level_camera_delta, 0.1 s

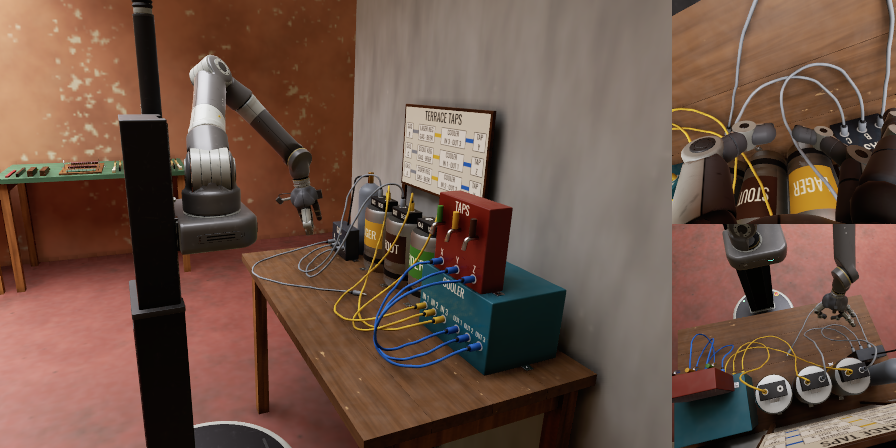R -83 521 1693, 18 98 3, -1 -3 100, 19, tips 0 -22 158, 30 124 157, 0 20 160, -30 125 157. Base. Camera 696, 0 28 96, 100 -2 0

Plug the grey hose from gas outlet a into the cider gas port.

R529505444502513500499t500500500i500500500m500500500r500500501 B500500500
